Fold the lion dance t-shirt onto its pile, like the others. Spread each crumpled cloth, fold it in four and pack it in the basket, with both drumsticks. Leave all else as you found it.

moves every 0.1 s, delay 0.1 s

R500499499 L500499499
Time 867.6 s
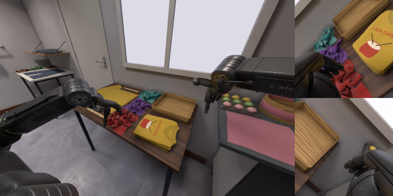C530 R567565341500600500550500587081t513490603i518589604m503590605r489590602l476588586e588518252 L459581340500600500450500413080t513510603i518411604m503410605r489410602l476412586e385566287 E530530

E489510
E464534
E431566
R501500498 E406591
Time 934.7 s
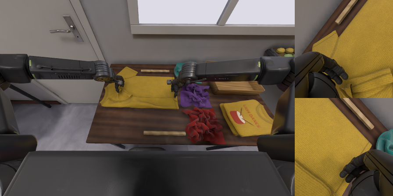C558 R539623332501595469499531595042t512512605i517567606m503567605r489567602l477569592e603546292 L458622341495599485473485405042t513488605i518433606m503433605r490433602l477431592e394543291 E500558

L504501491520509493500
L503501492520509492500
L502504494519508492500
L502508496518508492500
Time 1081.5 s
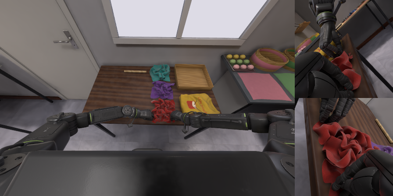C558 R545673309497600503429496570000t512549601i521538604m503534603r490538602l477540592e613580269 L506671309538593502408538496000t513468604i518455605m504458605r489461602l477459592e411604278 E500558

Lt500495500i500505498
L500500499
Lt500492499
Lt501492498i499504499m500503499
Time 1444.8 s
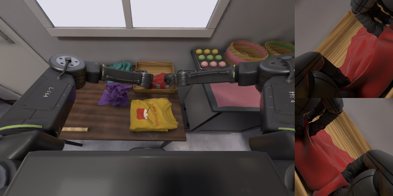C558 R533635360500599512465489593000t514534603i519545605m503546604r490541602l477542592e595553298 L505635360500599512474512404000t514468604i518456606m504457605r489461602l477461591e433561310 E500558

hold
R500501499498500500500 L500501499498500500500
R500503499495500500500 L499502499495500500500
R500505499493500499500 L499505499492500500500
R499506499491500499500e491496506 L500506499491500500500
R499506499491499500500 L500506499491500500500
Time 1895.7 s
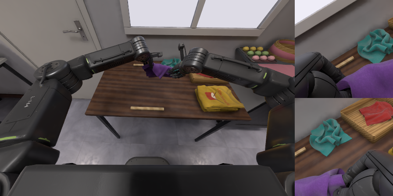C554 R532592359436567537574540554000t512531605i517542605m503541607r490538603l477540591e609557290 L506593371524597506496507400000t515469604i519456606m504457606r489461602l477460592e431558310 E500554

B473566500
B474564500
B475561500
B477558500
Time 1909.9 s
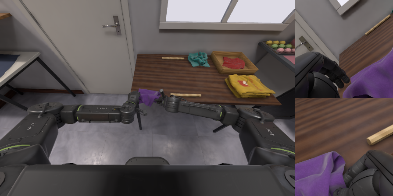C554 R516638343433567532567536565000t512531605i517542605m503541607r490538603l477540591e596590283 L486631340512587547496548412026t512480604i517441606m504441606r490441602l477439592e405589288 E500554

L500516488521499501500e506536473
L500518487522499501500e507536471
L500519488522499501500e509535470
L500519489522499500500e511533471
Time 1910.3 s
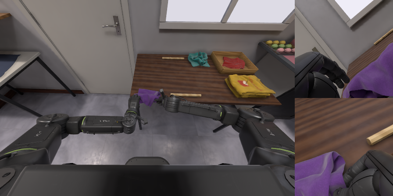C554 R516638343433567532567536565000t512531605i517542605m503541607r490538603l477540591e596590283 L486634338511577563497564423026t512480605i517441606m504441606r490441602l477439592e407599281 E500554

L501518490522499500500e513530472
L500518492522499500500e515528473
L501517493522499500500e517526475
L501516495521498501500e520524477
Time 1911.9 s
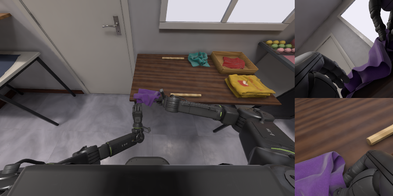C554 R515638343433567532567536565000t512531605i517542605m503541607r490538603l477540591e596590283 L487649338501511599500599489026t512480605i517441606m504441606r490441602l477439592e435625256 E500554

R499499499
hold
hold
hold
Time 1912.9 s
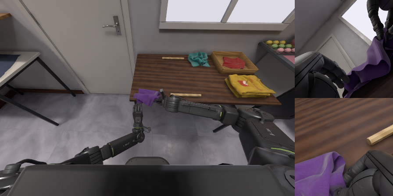C554 R515638343433567532567536565000t512531605i517542605m503541607r490538603l477540592e596590283 L487650338501511599500599489026t512480605i517441606m504441606r490441602l477439592e437626256 E500554

L500498512e509500503
L500499512e510500504
L502499511e511500504
L505499510e512500504
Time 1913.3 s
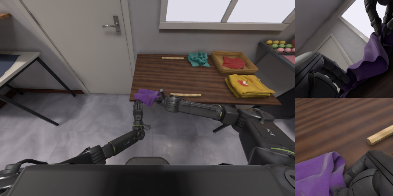C554 R515638343433567532567536565000t512531605i517542605m503541607r490538603l477540591e596590283 L487650342501510599500599490026t512480605i517441606m504441606r490441602l477439592e439626256 E500554

L507499507e512500503
L508499504
L506499501
hold
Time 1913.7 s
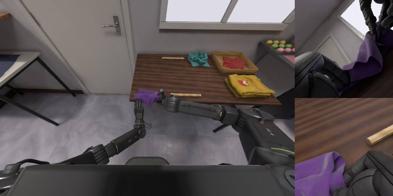C554 R515638343433567532567536565000t512531605i517542605m503541607r490538603l477540591e596590283 L489649345501511599500599489026t512480605i517441606m504441606r490441602l477439592e443626257 E500554

hold
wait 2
L499498499t500495500i500506500m500505500r500504500l500504500
L499497499501500501500m500506500l500505500
L499496499t500495500i500507500m500506500r500505500l500505500
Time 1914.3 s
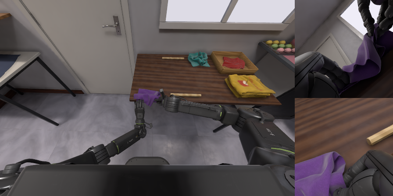C554 R515638343433567532567536565000t512531605i517542605m503541607r490538603l477540591e596590283 L490649345501511599500599489026t512480605i517441606m504441606r490441602l477439592e444626257 E500554

L499496499t500495500i500507500m500506500r500505500l500505500
L500496500t500496500i500507500m500506500r500505500l500505500
L500496499t500495500i500507500m500506500r500505500l500505500
L500496499t500495500i500507499m500506499r500505500l500505500
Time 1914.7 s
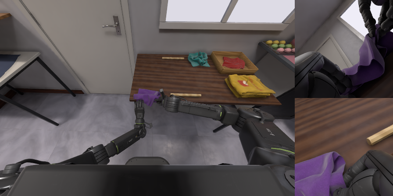C554 R515638343433567532567536565000t512531605i517542605m503541607r490538603l477540591e596590283 L490648345501510600499600490010t512473605i517451606m504450606r490448602l477446592e443626257 E500554

L499496499t500495500i500508499m500506500r500505500l500505500
Lt500495500i500507499m500506500r500505500l500505500
Lt500494500m500505500r500505500l500505500
Lt500492499i500505498m500505499r500505500l500506500
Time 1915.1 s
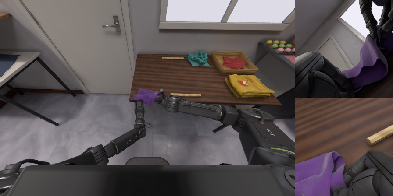C554 R515638343433567532567536565000t512531605i517542605m503541607r490538603l477540591e596590283 L490647345501510600499600490001t512470605i518457606m504457606r490454602l477452592e442626257 E500554

L500499500t501491497r500507500l500506500
Lt502482494i499508497m500506497
Lt502475490i498511495m501508496
Lt503473489i498512494
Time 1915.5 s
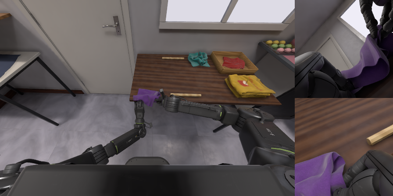C554 R515638343433567532567536565000t512531605i517542605m503541607r490538603l477540591e596590283 L490647345501510600499600490000t512471606i518459605m503459607r490461602l477459592e442626257 E500554

hold
Li498513494m500508496
hold
hold
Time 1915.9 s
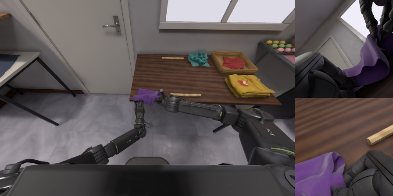C554 R515638343433567532567536565000t512531605i517542605m503541607r490538603l477540592e596590284 L490647345501510600499600490000t513469606i519458605m504459607r490462602l477460592e442626257 E500554

hold
L499499499i500514494
R500497500 L499496499499500500500
R502490500501499501500 L499490499498500499500
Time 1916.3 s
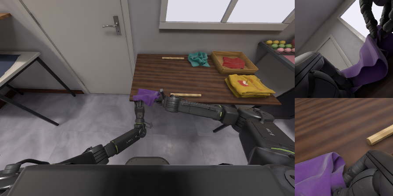C554 R515638343433567532567536565000t512531605i517542605m503541607r490538603l477540591e596590283 L490647345501510600499600490000t513469606i518458606m503460606r490462602l477460592e442626257 E500554

R503482501 L499482500496500499500
R503475502501499503500 L499474500495501499500
R503470504500501503500e507485504 L499468500493501499500
R502466507500501504500 L498462501492502499500
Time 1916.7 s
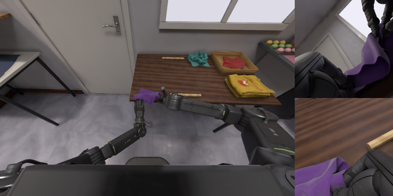C554 R516633344432566532566537566000t512531605i517542605m503541607r490538603l477540591e598589283 L490642345501514599500599486000t512469605i521459605m503459607r490462602l477460592e439626255 E500554

R502462509499502505500 L498457502490503499500
R501459511499503506500 L498452505489504499500
R501456512498503506500 L498448508487504499500
R501453513498504507500e502480509 L499444512486503499500
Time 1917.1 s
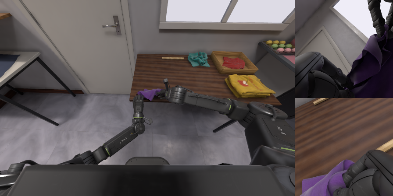C554 R517622347429562533566541564000t512531605i517542605m503541607r490538603l477540591e600584285 L489630346503525597500597475000t512468605i521459605m503459607r490462602l477460592e432626250 E500554

R501451514498503507500 L499442514485503499500
R501450514498504507500 L499439515486503498500
R501448514498504507500 L498438515486504498500
R500448514497504508500 L498437516486504498500e503494529
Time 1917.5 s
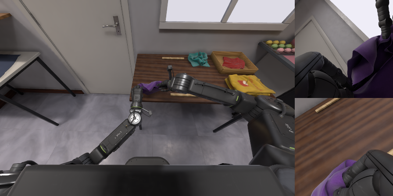C554 R517609351427558535565546561000t512531605i517542605m503541607r490538603l477540592e600578287 L489616350506539592501592461000t512466605i520459605m503459607r490462602l477460592e433627248 E500554

R500447514497504508500 L498438517486505498500e497488543
R500447514497504508500e497476511 L499439517486505498500e494482553
R500447513497503507500e498469511 L499440517487505499500t503478491
R500447511497503507500e500461510 L500441515488504499500
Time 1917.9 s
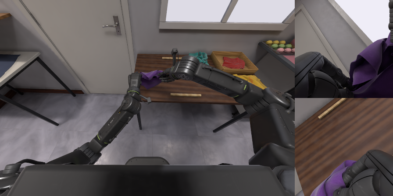C554 R517592356423553536563554556000t512531605i517542605m503541607r490538603l477540591e600572290 L488595356511553584501585447000t512466605i520459605m503459607r490462602l477460592e433624258 E500554

R500448509497503507500e501458508 L500442512489504499500
R500450507497503506500e501458506 L500444510490503499500
R500452506497503506500e500457505 L500445508491503499500
R500454505498503505500e499458503 L500448507492502499500e507479534
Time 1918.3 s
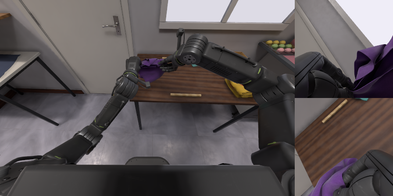C554 R517578359421549537561559552000t512531605i517542606m503541607r490538603l477540591e600560293 L489581360514561578500579438000t512465605i521459605m503459607r490462602l477460592e433617274 E500554

R500457505498502505500e498463502 L500451506493502499500e512471539
R500460504498502504500e498466500 L499454505494501499500
R499464503498502504500e497472500 L500458504495501499500
R499467502e496475500 L499463503496501499500e503471528
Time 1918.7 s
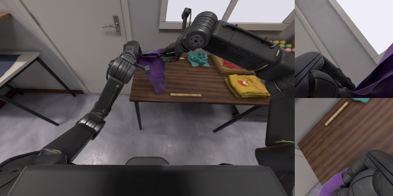C554 R517564361419546538559564549000t512531605i517542606m503541607r490538603l477540592e600548293 L489564362517568572500573432000t512465605i521459605m503459607r490462602l477460592e437608286 E500554

R499473501499501503500e497479500 L499470502497501499500e500475522
hold
hold
hold
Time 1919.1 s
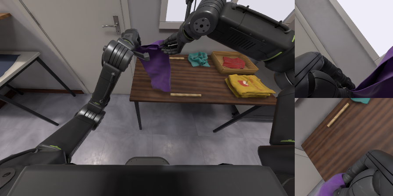C554 R517556361419544538558567547000t512531605i517542606m503541607r490538603l477540591e599541293 L489556363518570569500570429000t512465605i521459605m503459607r490462602l477460592e438600294 E500554

R500498499500500500500 L499498499
hold
hold
hold
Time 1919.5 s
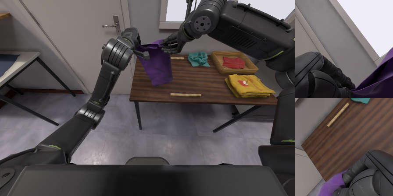C554 R517555361419544538558567547000t512531605i517542606m503541607r490538603l477540591e599541293 L489555363518570569500570429000t512465605i521459605m503459607r490462602l477460592e438600294 E500554

hold
hold
hold
hold
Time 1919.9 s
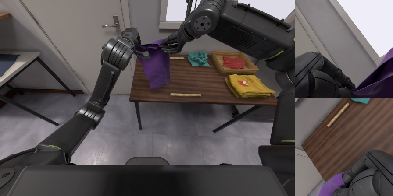C554 R517555361419544538558567547000t512531605i517542606m503541607r490538603l477540591e599541293 L489555363518570569500570429000t512465605i521459605m503459607r490462602l477460592e438600294 E500554

hold
hold
hold
hold
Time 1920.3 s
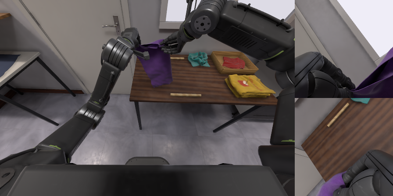C554 R517555361419544538558567547000t512531605i517542606m503541607r490538603l477540591e599541293 L489555363518570569500570429000t512465605i521459605m503459607r490462602l477460592e438600294 E500554

hold
hold
hold
hold
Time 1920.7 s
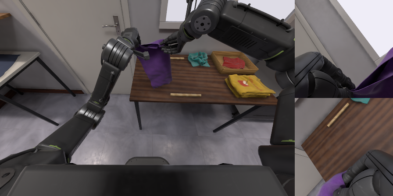C554 R517555361419544538558567547000t512531605i517542606m503541607r490538603l477540591e599541293 L489555363518570569500570429000t512465605i521459605m503459607r490462602l477460592e438600294 E500554

hold
hold
hold
hold
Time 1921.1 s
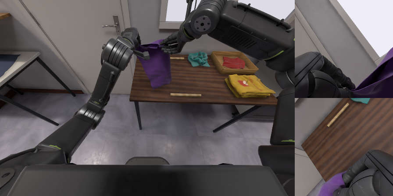C554 R517555361419544538558567547000t512531605i517542606m503541607r490538603l477540591e599541293 L489555363518570569500570429000t512465605i521459605m503459607r490462602l477460592e438600294 E500554

hold
hold
hold
hold
hold
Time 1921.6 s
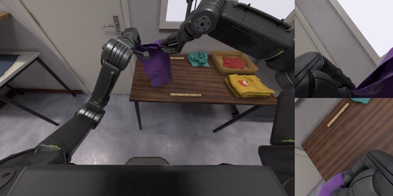C554 R517555361419544538558567547000t512531605i517542606m503541607r490538603l477540591e599541293 L489555363518570569500570429000t512465605i521459605m503459607r490462602l477460592e438600294 E500554

hold
hold
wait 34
R499502498 L499499499500502499500e495498501
R498505498500500499500 L499499500501503499500e489497500
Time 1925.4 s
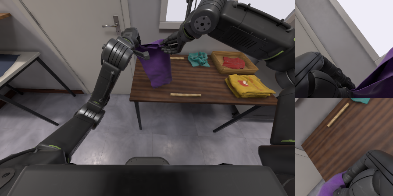C554 R517555361419544538558567547000t512531605i517542606m503541607r490538603l477540592e599541293 L489555363518570569500570429000t512465605i521459605m503459607r490462602l477460592e438600294 E500554

R497508498 L499500500501506499500e486498499
R496510498 L498501501502507498500
R496512498500500498500 L498501501502509498500
R496514497 L497501501502510497500
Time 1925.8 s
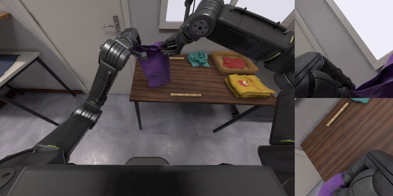C554 R517558361419544538558566547000t512531605i517542606m503541607r490538603l477540592e599541293 L489556364523569569497571430000t512465605i521459605m503459607r490462602l477460592e434599294 E500554

R497515497501500498500 L498501501502511497500
R497515497501499498500 L498501501502511497500
R497515497 L498501501502510497500
R497514497500499498500 L498501501502510498500
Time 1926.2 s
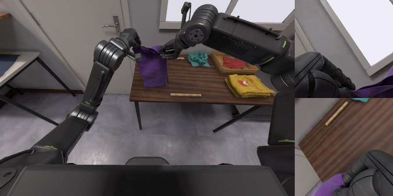C554 R516563361420546538559565548000t512531605i517542606m503541607r490538603l477540592e599543293 L489556364532567567491573432000t512465605i520459605m503459607r490462602l477460592e430600292 E500554

R497512498 L498501501501508498500
R497509498 L498500501501507498500
R498506498501500499500
L499499499501503499500
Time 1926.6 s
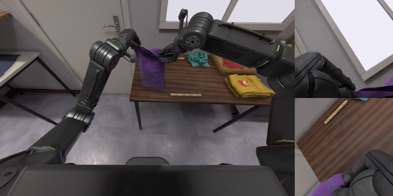C554 R515566360420547538560564548000t512531605i517542606m503541607r490538603l477540591e599545294 L488556365538565565487574434000t512465605i520459605m503459607r490462602l477460592e427601291 E500554

hold
R500500499
hold
hold
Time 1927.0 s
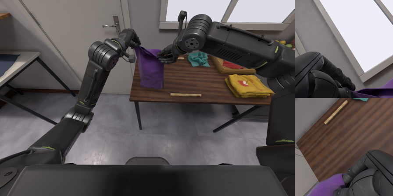C554 R515567360420547538560563548000t512531605i517542606m503541607r490538603l477540591e599545294 L488556365541565565486574435000t512465605i520459605m503459607r490462602l477460592e426601291 E500554

Le491494502
Le472479505
Le454462507
Le445448508
Le446440507
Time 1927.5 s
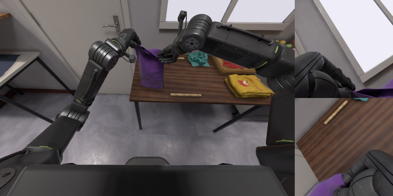C554 R515567360420547538560563548000t512531605i517542606m503541607r490538603l477540592e598545294 L489556365541564565486575435000t512465605i520459605m503459607r490462602l477460592e420596292 E500554

L497500500e452436505
Le459434503
Le466433501
L497500499e472432499
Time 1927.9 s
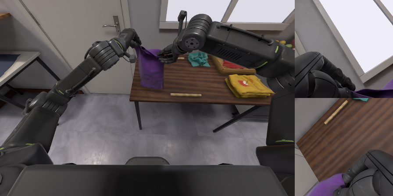C554 R515567360420547538560563548000t512531605i517542606m503541607r490538603l477540592e599545294 L489556365541564565486575435000t512465605i520459605m503459607r490462602l477460592e405578294 E500554

Le480435498
L497499499e486436498
Le493437497
L497499499499499500500e496441496
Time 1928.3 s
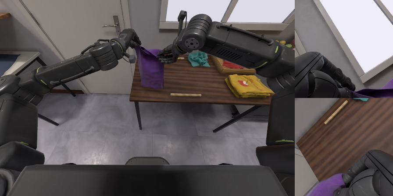C554 R515567360420547538560563548000t512531605i517542606m503541607r490538603l477540591e599545294 L489556365541564565486575435000t512465605i520459605m503459607r490462602l477460592e398559294 E500554

Le500456497
hold
L499499499
hold
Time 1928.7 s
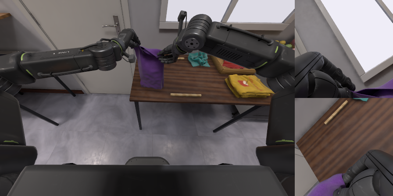C554 R515567360420547538560563548000t512531605i517542606m503541607r490538603l477540591e599545294 L489556365541564565486574435000t512465605i520459605m503459607r490462602l477460592e397544293 E500554

hold
L500499499
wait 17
R500499493 L500499494499499500500
R500500488 L500499488498498501500
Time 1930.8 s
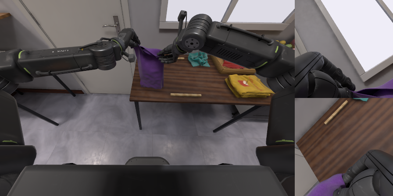C554 R515567360420547538560563548000t512531605i517542606m503541607r490538603l477540591e599545294 L488556365540565564486574434000t512465605i520459605m503459607r490462602l477460592e397543293 E500554

R501500482 L501500482496496502500
R501500478500500499500 L501500478494495503500
R501501475e507498494 L501501476493494504500
R500502474e508496493 L501502474492494504500
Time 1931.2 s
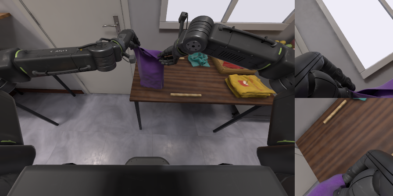C554 R515567356420547538561563548000t512531605i517542606m503541607r490538603l477540591e600545293 L488556361538567564487572432000t512465605i520459605m503459607r490462602l477460592e397541292 E500554

R500504473500499499500e508498493 L501503473491493504500
R500506472 L501505473491492504500
R500509472500499498500 L501507473490491504500
R500513471 L501511473490490504500e513485506
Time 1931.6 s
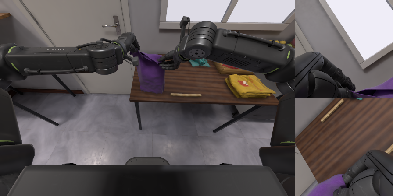C554 R515568349421548538561563549000t512531605i517542606m503541607r490538603l477540591e603544290 L488558353531574560490565425000t512465605i520459605m503459607r490462602l477460592e398538293 E500554

R500519473500499498500 L502516474489490503500e515483507
R500523475500499498500 L502520476489490503500e518480507
R499527481 L501524482490492503500e518482506
R499528488501499498500 L500526487491494502500e515483504
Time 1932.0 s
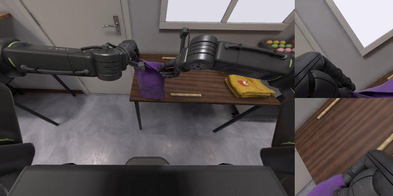C554 R515573341421549538562561549000t512531605i517542606m503541607r490538603l477540591e605546289 L488562346522581554496556418000t512465605i521459605m503459607r490462602l477460592e402533295 E500554

R499529494501499498500 L500527493492496501500e512486503
R500529497500499498500 L499527497493498501500e510488502
R500528498500499498500 L499529499494499501500e510491503
R500527498500499498500 L499528499495500500500e509491502
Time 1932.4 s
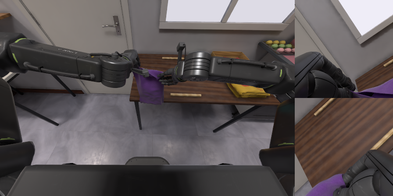C554 R515582338422551537563560550000t512531605i517542606m503541607r490538603l477540591e605550289 L489571343518586548499549413000t512465605i521459605m503459607r490462602l477460592e406529296 E500554

R500526498501499498500 L500528499496500500500e508497504
R500525498501499498500 L500526499496500500500
R500522499501499498500 L499524499
R499519499 L499521499
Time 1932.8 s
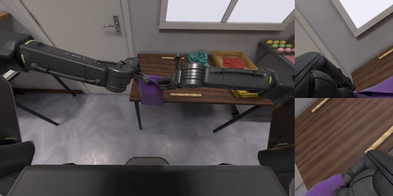C554 R515590338423552537563558551000t512531605i517542606m503541607r490538603l477540591e605554289 L488579343518588544499545410000t511465605i521459605m503459607r490462602l477460592e408527297 E500554

R499513499 L499515499
R499507498500500499500 L500508499499500500500
hold
R500500499
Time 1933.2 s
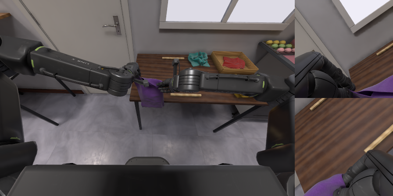C554 R515595338423553536564557552000t512531605i517542606m503541607r490538603l477540592e605557289 L488585343518589542499543410000t511465605i521459605m503459607r490462602l477460592e409530298 E500554

hold
hold
hold
hold
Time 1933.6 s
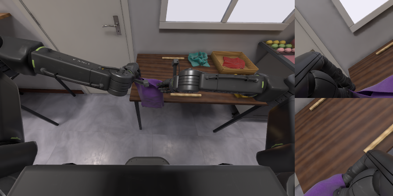C554 R515596338423553536564557552000t512531605i517542606m503541607r490538603l477540592e604557289 L488585343518589542499542409000t511465605i521459605m503459607r490462602l477460592e409530298 E500554

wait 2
R500501504 L499501504
R500502509 L499502509
R500505515 L499504515
R500506519e495500505 L499506519e503504503
R500508523501500500500e494501506 L500508523500499500500e505504505
